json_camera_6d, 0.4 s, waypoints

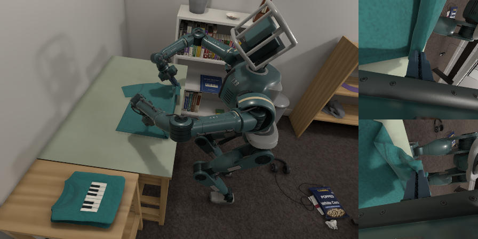R -18 -220 1259, 54 64 55, 84 -32 -45, 3. L -76 49 1039, 56 64 52, 82 -34 -46, 4. Base. Camera 826, 9 -70 -71
{"right": {"position": [-0.018, -0.220, 1.259], "rotation": [0.112, -0.695, 0.710, 0.837, -0.320, -0.445], "gripper": 0.003}, "left": {"position": [-0.076, 0.049, 1.039], "rotation": [0.118, -0.687, 0.717, 0.821, -0.338, -0.460], "gripper": 0.004}, "base": [0.000, 0.000, 0.000]}

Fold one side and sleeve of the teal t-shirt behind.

{"right": {"position": [0.007, -0.218, 1.256], "rotation": [0.120, -0.694, 0.710, 0.838, -0.313, -0.447], "gripper": 0.001}, "left": {"position": [-0.071, 0.050, 1.038], "rotation": [0.110, -0.694, 0.711, 0.824, -0.337, -0.456], "gripper": 0.002}, "base": [0.000, 0.001, -0.001]}
